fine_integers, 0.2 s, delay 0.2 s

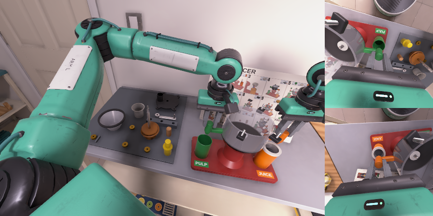R 611 -85 197, 0 0 -100, -50 87 0, 23. L 507 127 197, 0 0 -100, -43 90 0, 22. Base. Head 36 40. Camera 125 50 565, 62 45 -65, 59 -81 0
61080,-8503,19703,8072,-30336,-50,2251,50677,12676,19747,6899,-30627,34,2246,0,0,0,6303,6978

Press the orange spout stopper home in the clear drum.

61057,-8450,19208,8062,-30339,-47,1412,50717,12626,19267,6892,-30631,38,1376,-5,7,-2,6287,6985
